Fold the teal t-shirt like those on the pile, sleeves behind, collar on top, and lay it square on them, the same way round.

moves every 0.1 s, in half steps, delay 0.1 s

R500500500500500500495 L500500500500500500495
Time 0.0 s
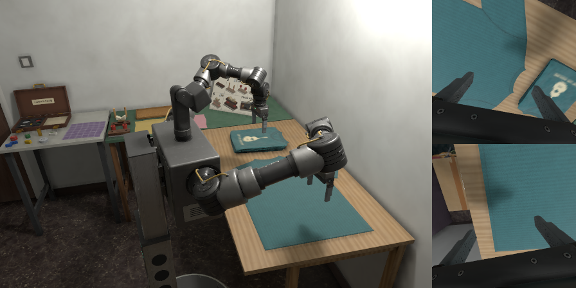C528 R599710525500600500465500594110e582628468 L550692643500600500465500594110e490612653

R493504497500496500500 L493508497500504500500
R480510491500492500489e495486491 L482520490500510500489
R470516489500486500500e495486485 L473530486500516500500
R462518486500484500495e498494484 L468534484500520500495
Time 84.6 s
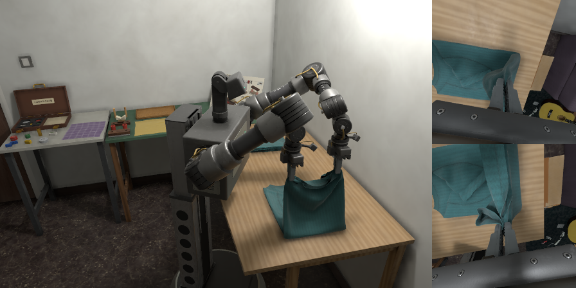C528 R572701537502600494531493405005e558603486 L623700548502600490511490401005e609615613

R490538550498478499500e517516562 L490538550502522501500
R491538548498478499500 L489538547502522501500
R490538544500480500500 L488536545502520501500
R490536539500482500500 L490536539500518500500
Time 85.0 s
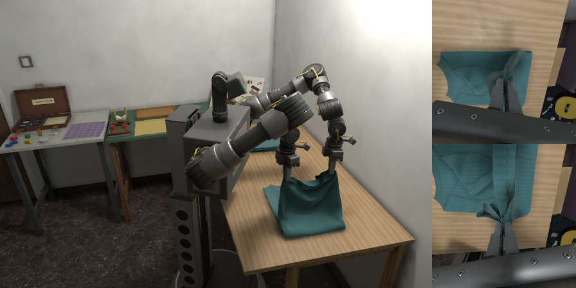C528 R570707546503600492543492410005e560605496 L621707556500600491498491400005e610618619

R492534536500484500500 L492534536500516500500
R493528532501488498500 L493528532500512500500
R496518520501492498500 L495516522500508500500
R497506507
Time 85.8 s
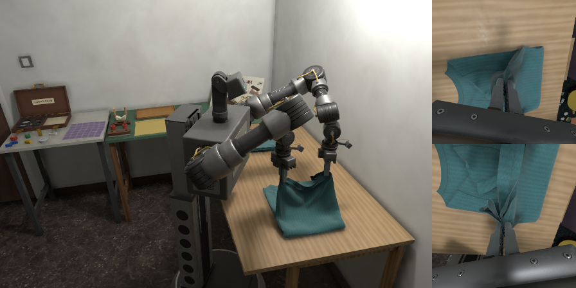C528 R568714553505600493553492415005e563610505 L619714564499600491487491401005e612622627

hold
R500500500
hold
hold
hold
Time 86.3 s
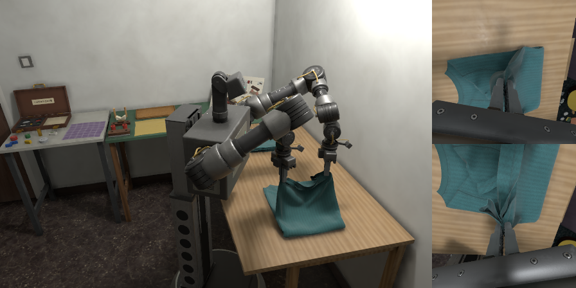C528 R568714553505600493553492415005e563611505 L619714564499600491487491401005e612622627

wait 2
R499500497 L499500497
L500500496 B500500502
R499500497500502500500 L500500496 B500500505
R499498497 L500498496500502500500 B500500507
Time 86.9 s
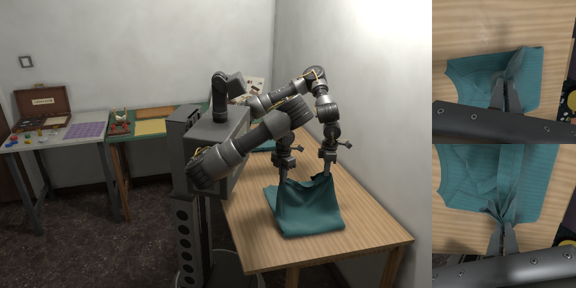C528 R568714553505600493553492416005e564611506 L619714564499600491487491401005e612622627

R500498496 L499498493 B500500508
R499500493498502499500 L500500489500502500500 B500500510
R498500490500504500500 L500500485500504500500 B500500512
R498500490500504500500 L499500482500504500500e500494480 B500500513
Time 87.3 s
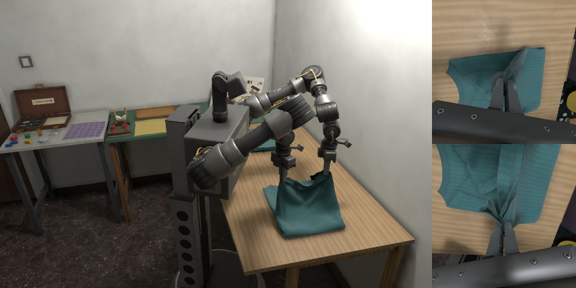C528 R568714554505600493554491416005e566610507 L619714566499600491488491401005e610622629

R498500488500504500500 L500500478500506500500e499492478 B500500514
R498500484500506500500 L500500474500506500500 B500500515
R497500481500506500500 L499498471500506500500 B500500516
R497500481500506500500 L500498470500506500500 B500500518
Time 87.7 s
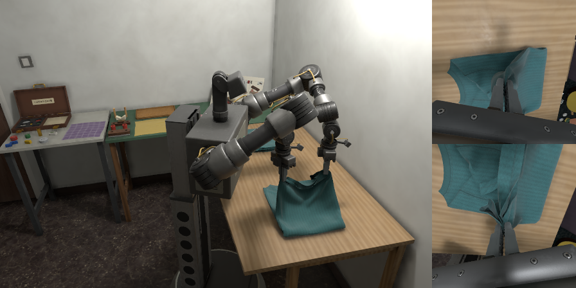C528 R569714555505600493554491417005e568610508 L619714567499600492489491401005e608621629

R497500481500506500500 L501500468500506500500 B500500519
R498498480500508500500 L501500468500508500500 B500500520
R499498478500508500500 L500500463498508499500 B500500521
R497500477500508500500 L499500461498508499500 B500500522
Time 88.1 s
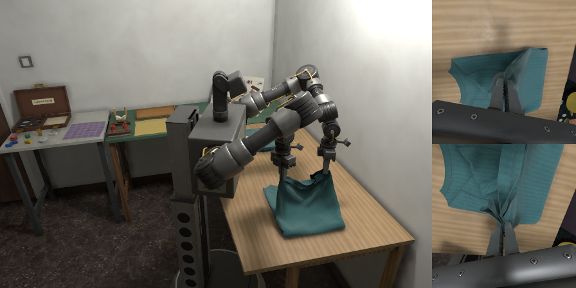C528 R569714555505600493555491417005e572610509 L619714568499600491490491401005e604622630

R496500474499508502500 L500500459500508500500 B500500522
R496500472500510500500 L500500459500510500500 B500500523
R496500472500510500500 L501500457500510500500 B500500524
R496500472498510499500e497492481 L500498454500510500500 B500500524
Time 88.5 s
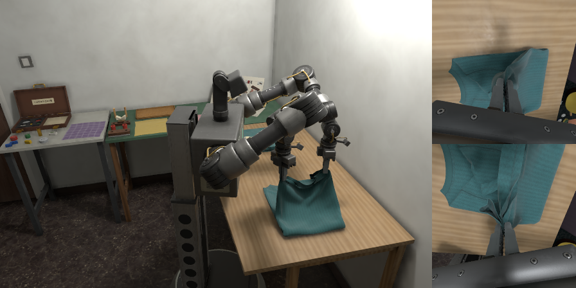C528 R569714556505600493556492417005e576610510 L619714569499600491491491401005e601622630

R496498472498510499500e497492481 L500498454500510500500 B500500524
R495500472500510500500e500494478 L501498452500510500500 B500500524
R496500472500510500500 L501500452500510500500 B500500524
R497500471500510500500 L501500452499510497500 B500500524
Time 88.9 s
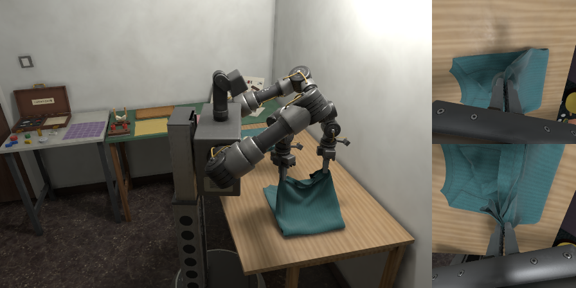C528 R569714556505600493556491418005e581609513 L619714569499600491491491401005e595623628

R497500471500510500500 L501500452499512497500 B500500524
R495500472499510502500 L501500452500512500500 B500500523
R495500472499510502500 L500500454500510500500 B500500522
R497500471500510500500 L501500452500510500500 B500500522
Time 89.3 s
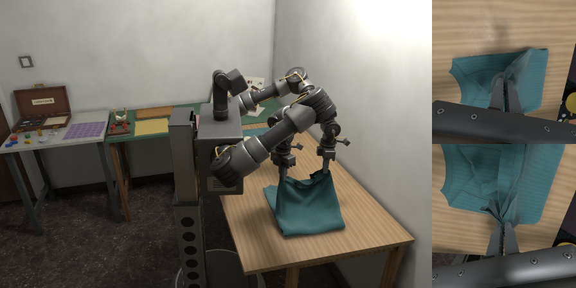C528 R569714556505600493556491418005e585609515 L619714569499600491490491401005e591623626

R498500473500510500500 L502500455500510500500 B500500521
R496498472500510500500 L501500457500510500500e495498455 B500500520
R496498474500510500500 L500500459500508500500 B500500520
R496500474500508500500 L499498461498508499500 B500500519
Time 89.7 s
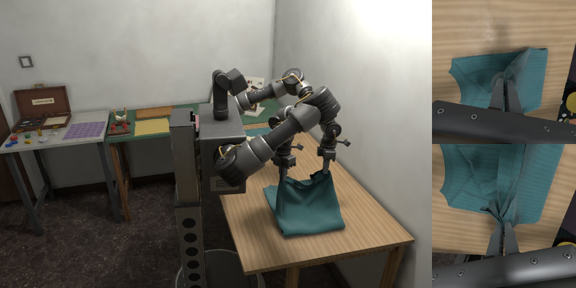C528 R569714555505600493555491417005e589608516 L619714568499600492490492401005e587624623

R497500477500508500500 L499498461498508499500 B500500517
R499500478498508499500 L500500463500508500500 B500500515
R498500480498508499500 L500500465500508500500 B500500514
R498500480500508500500 L501500468500508500500 B500500513
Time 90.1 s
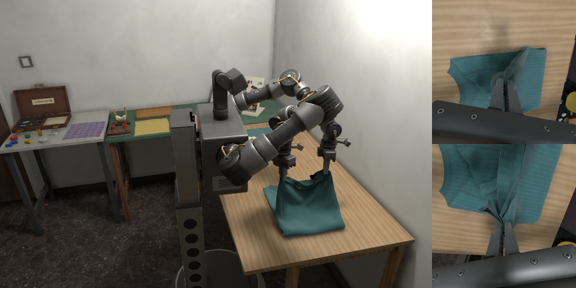C528 R569714555505600492555491417005e591608517 L619714567499600491489491401005e584624622

R496500483500506500500 L499500471500506500500 B500500512
R497500486500504500500 L500500474500506500500 B500500510
R497500486500504500500 L500500478 B500500509
R499498487500506500500 L500500480500504500500 B500500507
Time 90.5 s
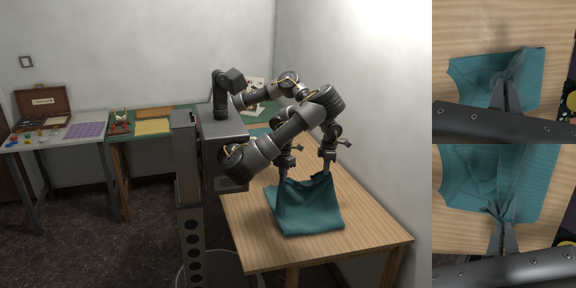C528 R569714554505600493554491416005e594608519 L619714566499600491488491401005e581625619

R498498488 L499500482500504500500 B500500505
R498500490500502500500 L500500485501504498500 B500500503
R499500493500502500500 L500498489
R500500496 L499498491500502500500
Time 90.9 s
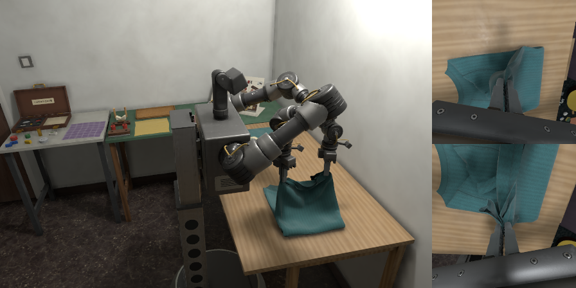C528 R568714553505600493553491416005e594608518 L619714564499600492487492401005e580625617

R499500497500502500500 L500500494
R499500497 L500500496
hold
hold
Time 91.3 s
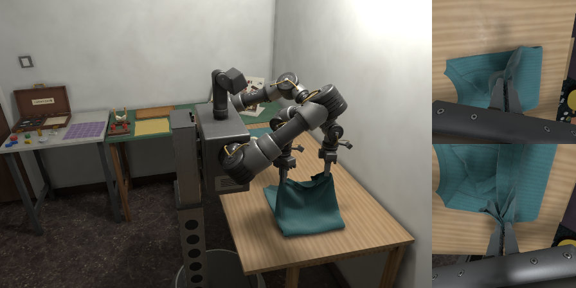C528 R568714552505600493552491415005e594608518 L619714563499600491486491401005e580626615

L500500500
hold
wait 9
R497494512500494500500 L499494513500504500500
R496490524500490500500 L495490526500508500500
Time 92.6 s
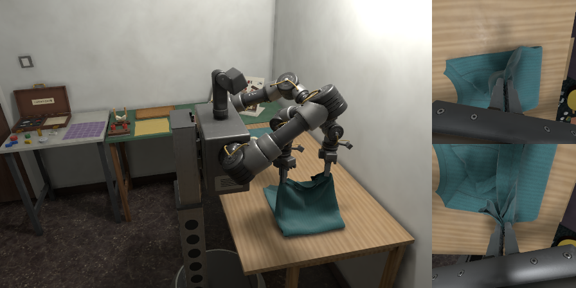C528 R568714553505600493553491416005e594607518 L619714563499600492485491401005e580625616

R494488534500486500500 L493488538500514500500
R492490540500482500500 L490490544500518500500
R489496545500480500500 L491496546500520500500
R490504550500478500500 L491502548500522500500
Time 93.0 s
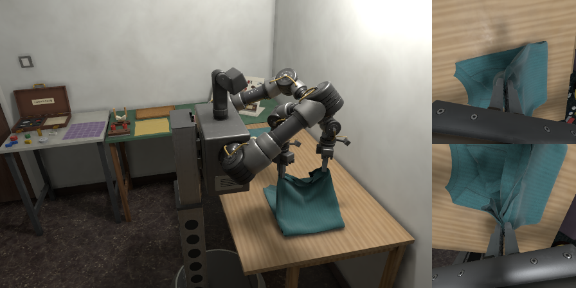C528 R567712561506600493563491423005e592607524 L618712572498600492474491404005e580622624

R489514552500476500500 L490512550500524500500
R489522552500476500500 L489522552500524500500
R491532548500480500500 L490534550500520500500
R492542544500482500500e498532556 L492542544500516500500
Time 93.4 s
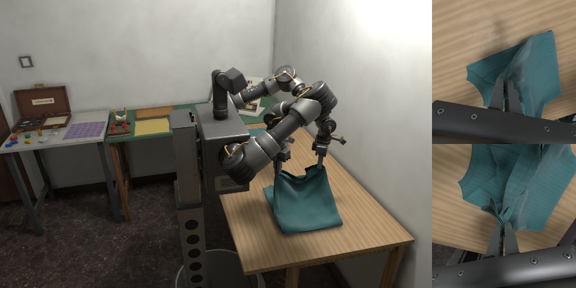C528 R565715570507600494573491433005e591609533 L616715581497600492461491408005e580622631

R493550538502486501500e496538555 L493550538499514502500
R492554534502488501500 L492554536500512500500
R493556532502490501500 L492556534500510500500
R492556534500490500500 L493556532500510500500
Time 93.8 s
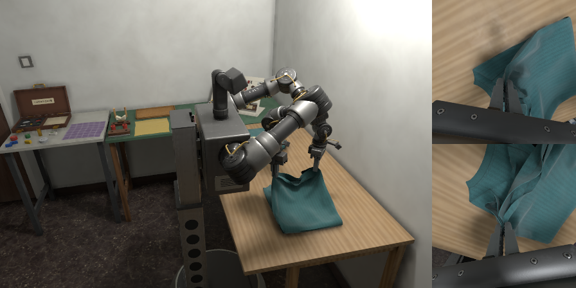C528 R563727578507600495580492441005e591620546 L614727589496600492451491413005e582628639

R493554532501492498500 L494554530500508500500
R494550530501492498500 L492550529500508500500
R494548526 L493548527500506500500
R494544524500496500500e504550526 L494544524500504500500
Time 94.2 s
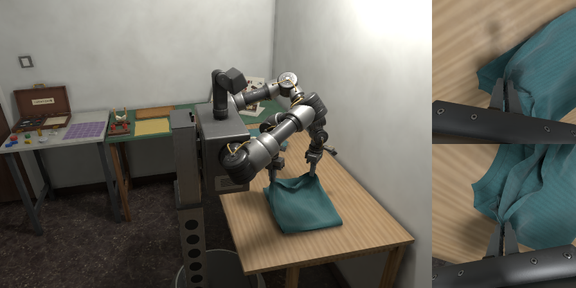C528 R562738584507600495583491445005e590629555 L612738595495600492447491416005e584634643

R496542520e513562516 L496542520
R497538518e515566511 L497538516500502500500e506536518
R496534514e512560507 L498534514e506536518
R497528512e508544506 L497528512
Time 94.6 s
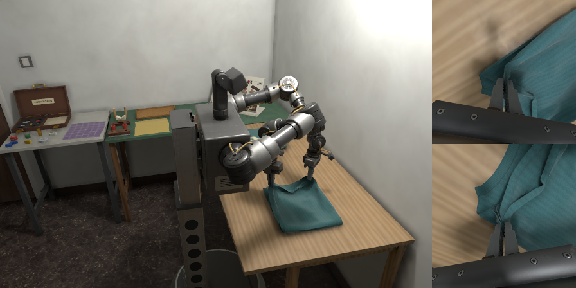C528 R561746588507600495584491446005e592642558 L612746599495600493446491417005e585641646

R497518507 L497516507
hold
hold
L500500500
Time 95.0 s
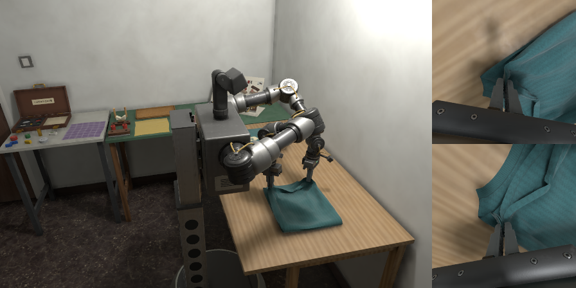C528 R561748589508600495584491446005e592645559 L611748600495600493446491417005e585643647

hold
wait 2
R501500498 L500500496 B500500501
R502500496 L500500494 B500500504
R502500496500502500500 L501500492 B500500508
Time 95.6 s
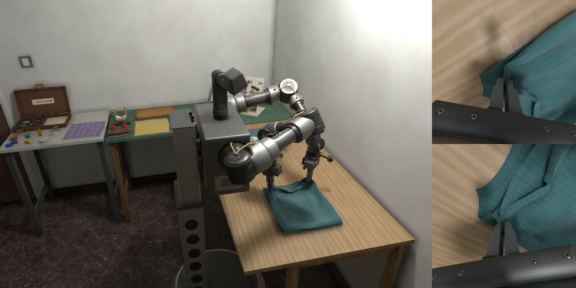C528 R561748589508600495584491446005e593645559 L611748600495600493446491416005e585643647

R502500496 L503498493500502500500 B500500512
R502500494500502500500 L504498491500504500500 B500500514
R502498490500504500500 L504500484501504498500 B500500516
R504498486500506500500 L506500476501506498500 B500500519
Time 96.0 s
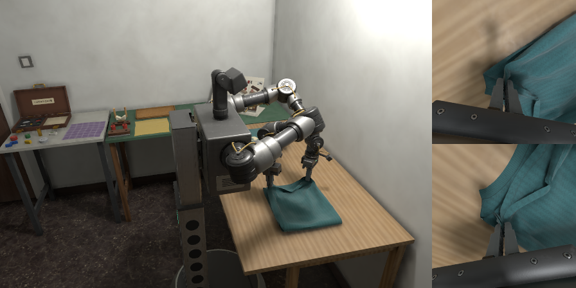C528 R560748591508600495585491448005e593645562 L611748603495600493448491415005e582643648

R507500483500506500500 L508500471500506500500 B500500521
R508500482500508500500 L511498470500506500500 B500500521
R506500481500508500500 L510500467500508500500 B500500521
R507500479500508500500 L511500463500510500500 B500500522
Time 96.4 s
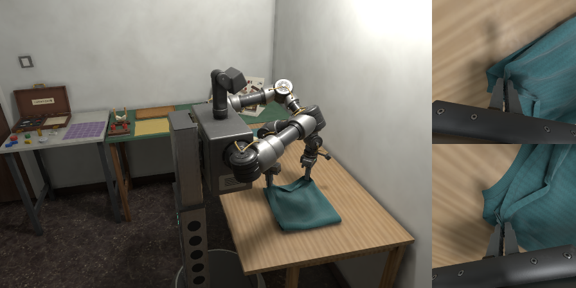C528 R560748592508600495585491449005e595645565 L610748604496600493449491414005e579644648

R507500477500508500500 L511500463500508500500 B500500522
R509500478500508500500 L511500463500508500500 B500500520
R509500478500508500500 L511500463500508500500 B500500519
R509500480500508500500 L511500463500508500500 B500500517
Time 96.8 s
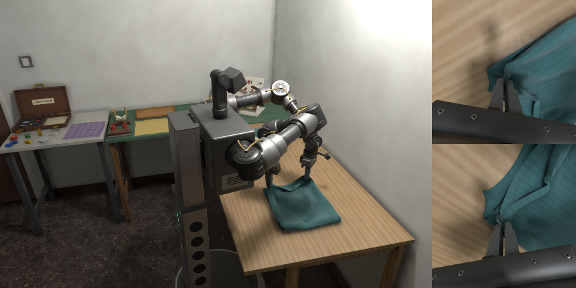C528 R560748592508600496586491449005e598645570 L610748605495600493449491414005e574645646

R506500481500508500500 L510500467500508500500 B500500514
R505500483500508500500 L508500471500508500500 B500500511
R506500485500506500500 L508500475500506500500 B500500508
R505500487500504500500 L507500479500504500500 B500500504
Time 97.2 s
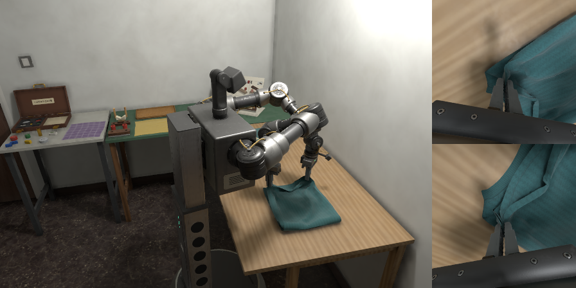C528 R560748591508600496585491448005e600645571 L611748603495600493448491415005e572646643

R503500488500504500500 L505500483500504500500
R502500490 L504500486
R502500494500502500500 L503500493501502498500
L502500494
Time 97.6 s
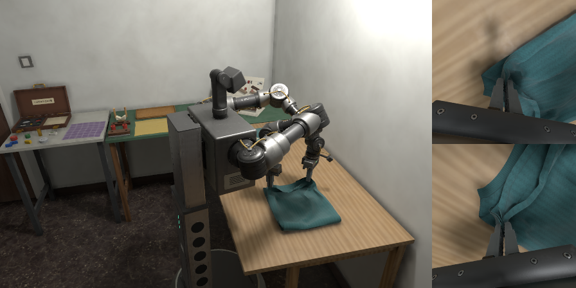C528 R561748589507600495584491446005e601645571 L611748601495600493447492416005e573646640

hold
hold
hold
hold
R499502502501500498500 L499502502494500504500
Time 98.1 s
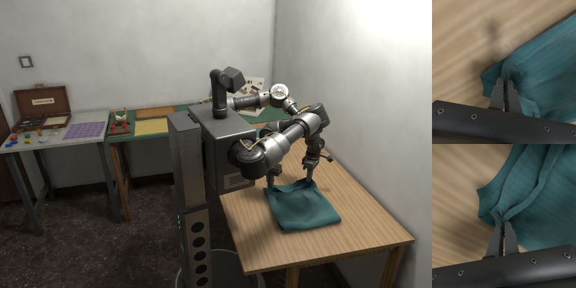C528 R561748589507600495584491446005e601645570 L612748600496600493446492416005e573646639

R499506502500500494500 L499506502488500508500e501522524
R498508504501500492500 L498508504483500510500
R498508506501500492500 L500510506482500512500
R498510506500500489500 L500510504479500515500
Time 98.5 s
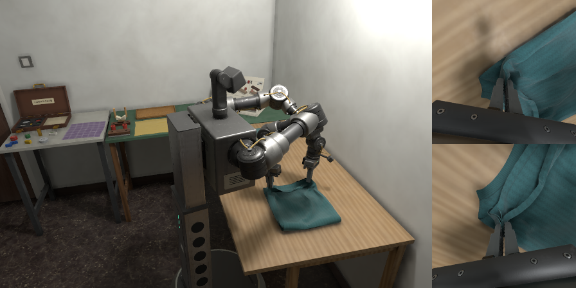C528 R561750590511599496583488446005e599646573 L611750601490598484447482417005e573650643

R498512504501500487500 L498512504476500516500
R498512504501500487500 L498512504474500515500
R498510506503500488500 L498512506473500517500
R500512506503500488500e477518525 L500512506473500517500
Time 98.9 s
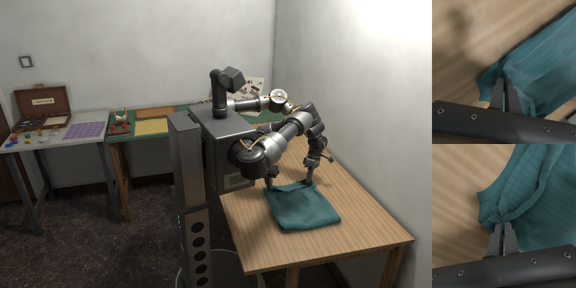C528 R560752591520598497582481446005e592648580 L611752602478592466451460423005e573658649

R500512504501498487500e485534520 L500512506474500515500
R498512506500498489500e492552514 L500510504477500514500
R498508506500500489500e499562508 L500508504479500515500
R498506504e501548503 L498508504482500512500
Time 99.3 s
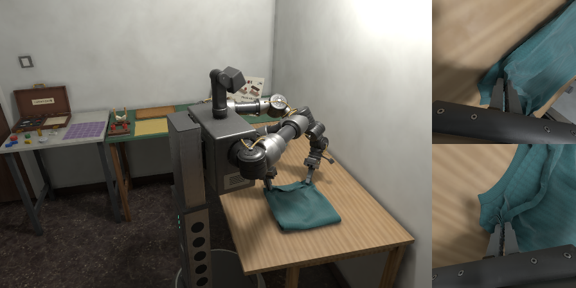C528 R560754592528596498581476446005e590657583 L611754603469582451456442431005e572666649

R500504500502500496500 L499506502485500509500
L499504502491500505500
hold
R500500500
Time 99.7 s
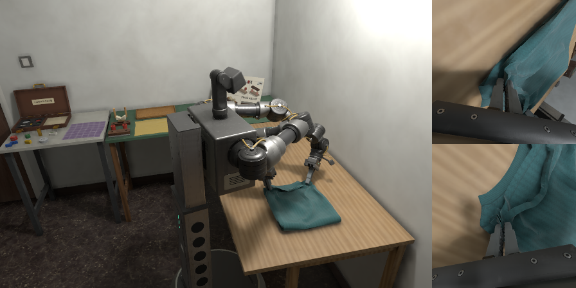C528 R560755592529596498580475446005e590660583 L611755603465577446458436436005e572669648

hold
hold
R498500504498500504510 L501500503509502493510
R495500507497498507515e509488493 L502502505519502486515
R495498507497498512500e514482487 L501500507527502483500
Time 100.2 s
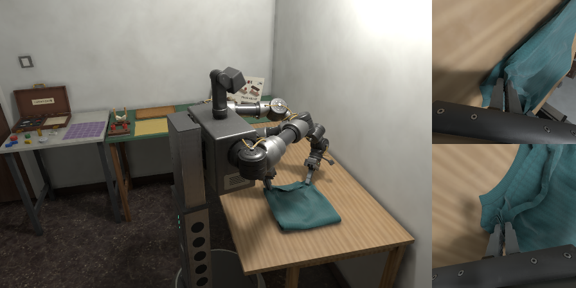C528 R560755593527596498581476447020e591659582 L611756604469581451455442432011e572667649

R498496506497498512506e514474487 L500498506529504482515
R500496506497498512500 L498496504527504481500e499466502
R498496506497496512508e515482485 L500494504526504480508
R495498507497498512500 L501498507524502484500
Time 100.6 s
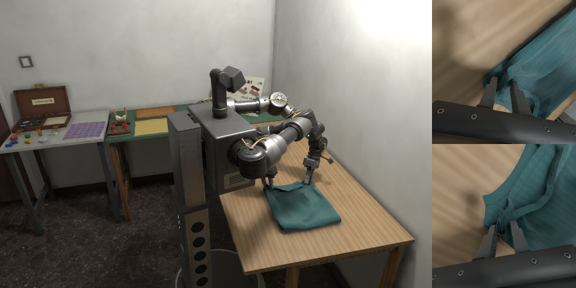C528 R559754594519598496584482449034e594655579 L611755605479592468447462424034e572660650

R495496507498498510509 L502496510523502486509
R493498506498498510500 L503496508519502486500
R493500506497498507509 L503496508516502487509
R493500506498500506500 L503498508515502491500
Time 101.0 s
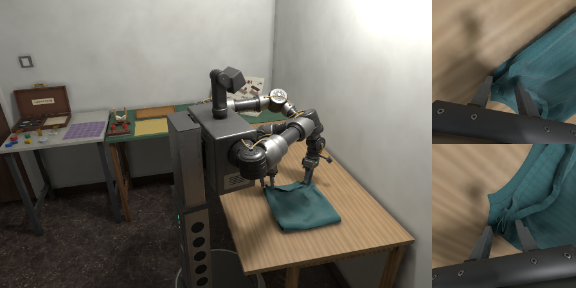C528 R558754595512599494586486450052e596655577 L612755607488598482443478420052e572655648

R491500507498500504507 L505498509512502492507
R491498505498500504500 L505498509509500493500
R493498506 L504498506506500496500
R497500503
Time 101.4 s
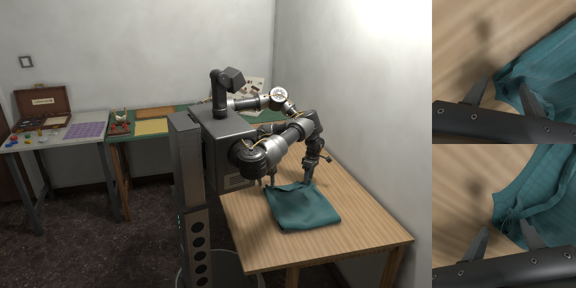C528 R556754597510599493586488450059e596655577 L613754608492599489442486420059e573653647

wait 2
L500500500
hold
R500502500 L500502500
R499504502 L500506500
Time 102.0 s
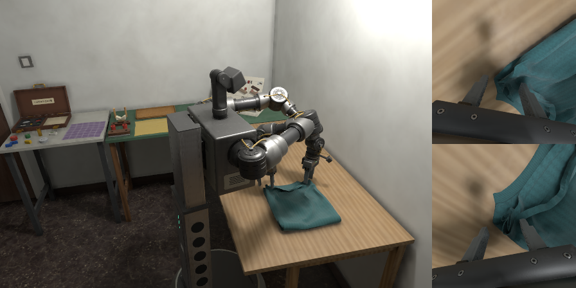C528 R556754597510599493586488450059e596655578 L613754609492599489442487420059e573653646

R499508502 L498510499
R500512500 L498512499
R500514500 L498512499
R502516501 L501514498
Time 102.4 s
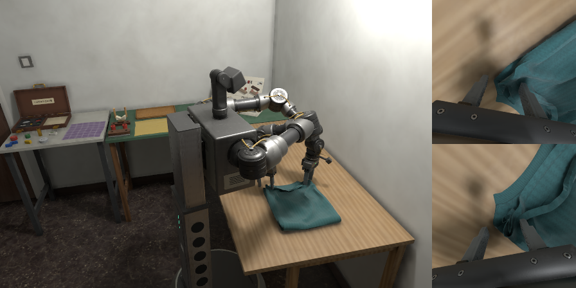C528 R556756597510599493586488450059e596657578 L613756609492599489442487420059e573654646

R502516501501498498500 L501514498e502518501
R502514501 L501514498e501524503
R499512502 L500512500
R499512502 L500512500
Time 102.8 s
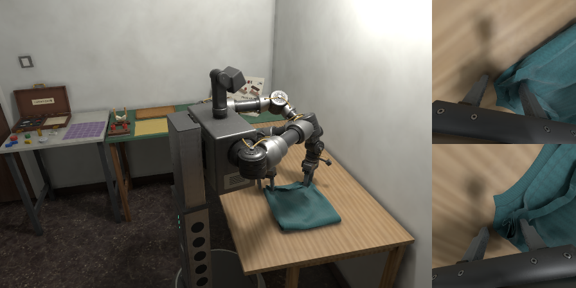C528 R557759597511599493586487451059e595660578 L613759608492599489442487420059e573659646

R500508500 L500508500
hold
hold
hold
R500504500502500501500
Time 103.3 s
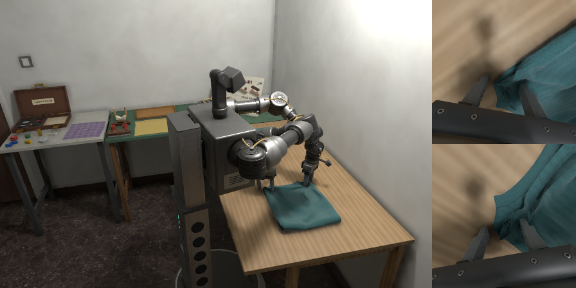C528 R556760597511599493586487451059e595660579 L613760608493599489442487420059e573659646

hold
hold
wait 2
R503502499500500500494 L497504497500500500494
R505502498500500500488 L496504494500500500488
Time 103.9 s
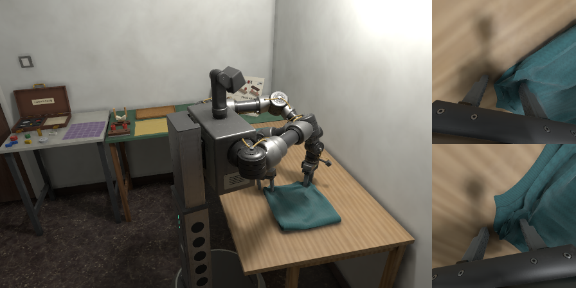C528 R557760597512599494586487451055e595660579 L613760608493599489442487420059e573659646

R508502497 L494502493
R506502496501500503490 L494502493500500500486
R506502496501500503490 L495502496
R505502498501500503496 L497502497500500500491
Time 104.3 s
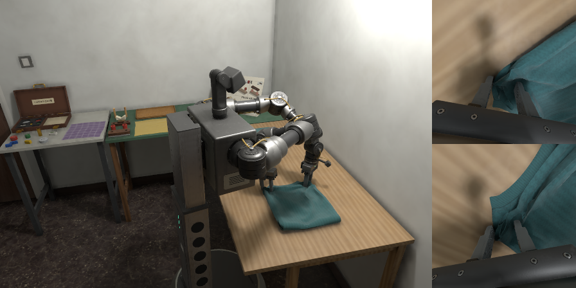C528 R558760596511599493586487451037e596660578 L612760607493599489442487420041e573659646

R505502498 L496502494
R506502496502500501493 L495502496502500501495
R508502497 L496502494
R506504496500500500493 L496502494500500500493
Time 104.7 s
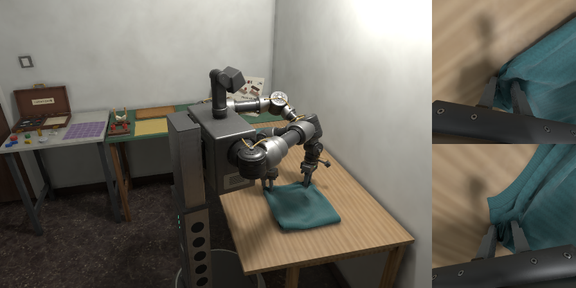C528 R559759596511599494586487451027e597660576 L611759606492599489442487420027e573659646

R508502497 L496502494500500500500
R506502496500500500494 L495502496500500500494
R508502497 L496502494
R509504495502502501492 L496502494500500500492
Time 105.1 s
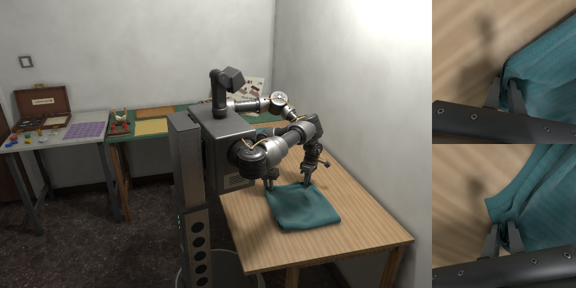C528 R560759595512599494586487451016e598659576 L610759605492599489442487420016e573659646

R509502495502502501492 L494502493500500500492
hold
hold
R503504499 L498502499
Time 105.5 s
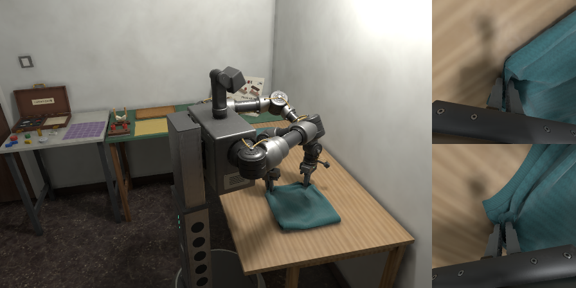C528 R561759595511599494586488450009e599659574 L610759604493599489442487420008e573658646

hold
hold
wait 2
R502496496 L501496498
R502490496 L502490496
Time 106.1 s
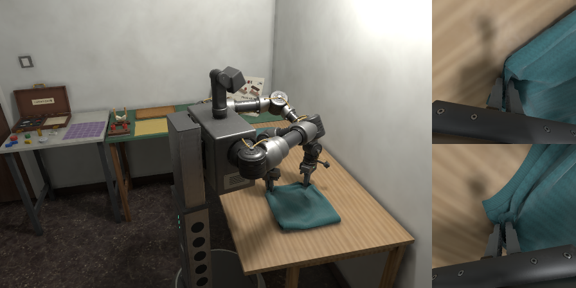C528 R561759595511599494586488450009e599659574 L609759604493599489442487420008e573658646

R502482494 L500482496
R502478494 L500478496
R502474494 L500474496
R500474496 L500472494
